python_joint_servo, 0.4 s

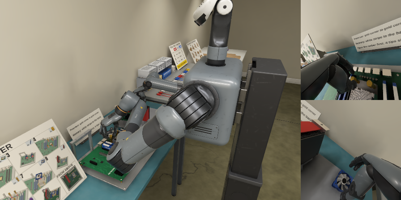R joints 7 43 -3 95 37 -62 11, 584 -442 54, 0 1 -100, 100 -5 0, 76, tips 17 0 123, 28 93 125, 6 93 125, -13 41 67. L joints 41 18 -64 99 9 -111 107, 521 5 82, 0 0 -100, -77 -64 0, 18, tips 16 -29 124, 25 -64 125, 6 -64 124, -13 -40 66. Torso joints 711. Base. Camera -33 741 702, 37 -83 -43, -91 -41 0
right.servo_j([0.117, 0.744, -0.050, 1.651, 0.641, -1.074, 0.198])
right.gripper.move(0.076)
right.move_thumb(0.017, 0.000, 0.123)
right.move_index(0.028, 0.093, 0.125)
right.move_middle(0.006, 0.093, 0.125)
right.move_ring(-0.013, 0.041, 0.067)
left.servo_j([0.709, 0.315, -1.117, 1.735, 0.153, -1.936, 1.875])
left.gripper.move(0.018)
left.move_thumb(0.016, -0.029, 0.124)
left.move_index(0.025, -0.064, 0.125)
left.move_middle(0.006, -0.064, 0.124)
left.move_ring(-0.013, -0.040, 0.066)
torso.move(0.711)
base.move(0.000, 0.000, 0.000)

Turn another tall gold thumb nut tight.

right.servo_j([0.117, 0.744, -0.049, 1.650, 0.643, -1.073, 0.197])
right.move_thumb(0.016, 0.000, 0.124)
left.servo_j([0.711, 0.292, -1.112, 1.712, 0.149, -1.962, 1.905])
left.gripper.move(0.017)
left.move_thumb(0.016, -0.030, 0.123)
left.move_index(0.025, -0.063, 0.125)
base.move(0.000, 0.000, 0.001)
